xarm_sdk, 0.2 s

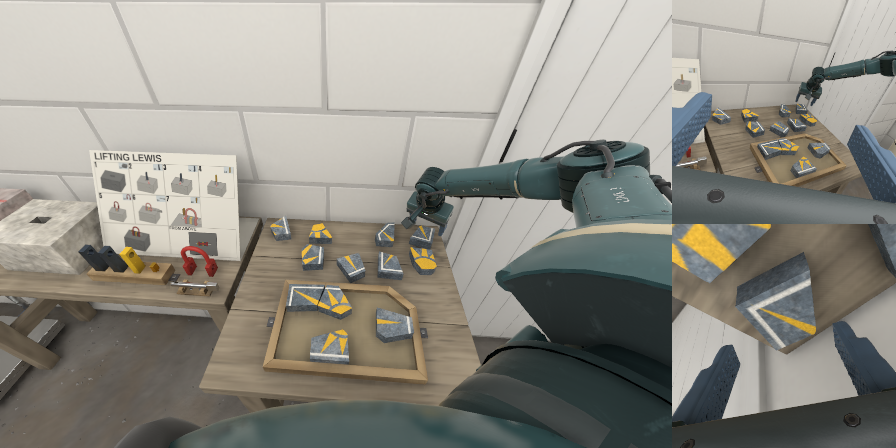R 462 -592 831, 14 -36 -92, 93 36 0, 76. L 344 265 1223, 36 -93 -9, -93 -37 4, 110. Base. Head -32 42. Camera 100 -44 1375, 63 -39 -67, -53 -85 0
right.set_servo_cartesian([462.5, -592.1, 830.9, 179.8, 22.9, 110.8])
right.set_gripper_position(587)
left.set_servo_cartesian([343.6, 264.9, 1223.3, 158.3, -84.6, -46.7])
left.set_gripper_position(850)
base.move(0.0, 0.0, 0.0)
head.move(-31.9, 42.0)

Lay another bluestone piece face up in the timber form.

right.set_servo_cartesian([464.9, -595.8, 817.9, 180.2, 23.2, 110.5])
head.move(-31.7, 42.0)
